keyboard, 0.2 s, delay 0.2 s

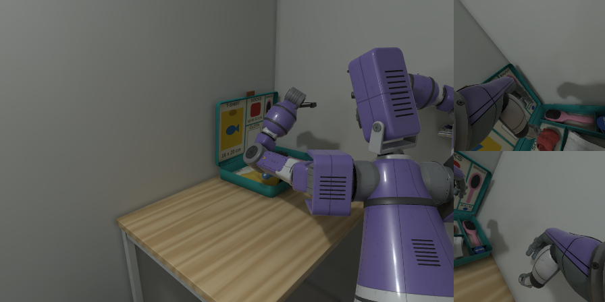R 552 289 1174, 5 97 25, 22 -25 94, 41, tips 15 19 124, 21 75 126, 4 75 125, -13 76 122. L 285 329 1334, -1 93 36, -1 36 -93, 50, tips 15 -14 125, 21 -79 126, 4 -79 126, -13 -79 122. Base. Camera 581, -1 33 94, 100 2 0

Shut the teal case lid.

L> a19 r26 w4 i2 q6
